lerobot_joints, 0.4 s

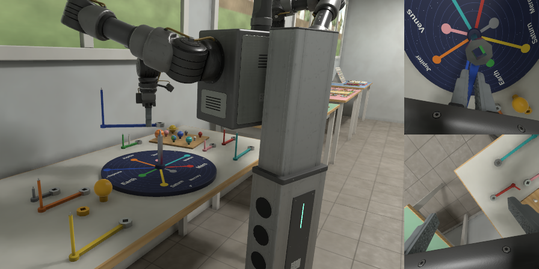R joints -13 135 16 109 -71 40 128, 409 -483 398, 0 0 -100, 0 100 0, 110. L joints 113 33 -113 138 -69 6 -101, 380 219 198, 0 0 -100, -91 40 0, 11. Torso joints 717. Base. Camera -658 741 469, 77 -58 -26, -59 -81 3
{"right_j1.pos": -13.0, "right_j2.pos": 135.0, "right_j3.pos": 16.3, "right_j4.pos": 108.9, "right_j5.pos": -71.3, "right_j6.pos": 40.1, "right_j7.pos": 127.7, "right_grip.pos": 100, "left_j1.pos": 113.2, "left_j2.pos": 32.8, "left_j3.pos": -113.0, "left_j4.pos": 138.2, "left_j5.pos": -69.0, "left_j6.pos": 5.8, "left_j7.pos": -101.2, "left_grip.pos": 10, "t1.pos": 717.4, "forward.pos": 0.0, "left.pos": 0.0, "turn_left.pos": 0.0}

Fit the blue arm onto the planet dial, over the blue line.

{"right_j1.pos": -12.8, "right_j2.pos": 134.9, "right_j3.pos": 16.2, "right_j4.pos": 109.0, "right_j5.pos": -71.4, "right_j6.pos": 40.1, "right_j7.pos": 127.8, "right_grip.pos": 100, "left_j1.pos": 107.1, "left_j2.pos": 31.5, "left_j3.pos": -114.8, "left_j4.pos": 136.5, "left_j5.pos": -68.7, "left_j6.pos": -1.0, "left_j7.pos": -102.2, "left_grip.pos": 0, "t1.pos": 717.4, "forward.pos": 0.0, "left.pos": 0.0, "turn_left.pos": 0.0}
